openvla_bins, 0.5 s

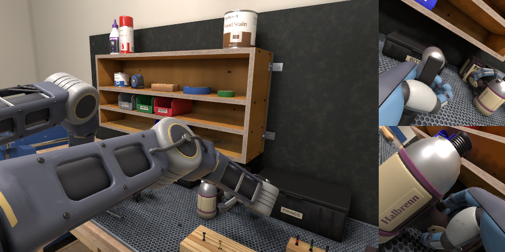R 109 230 782, -19 68 71, -24 -74 63, 40, tips 13 11 104, 18 60 105, 4 67 105, -11 68 102. L -136 201 772, 91 28 -31, -37 19 -91, 0, tips 14 -39 100, 17 -48 103, 3 -51 104, -11 -50 102. Camera 439, 3 -98 -22

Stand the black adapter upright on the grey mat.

128 128 128 128 128 128 80 128 128 128 128 128 128 128 128 128 128 128 128 134 129 126 128 128 128 47 127 141 132 128 122 131 128 126 129 128 125 128
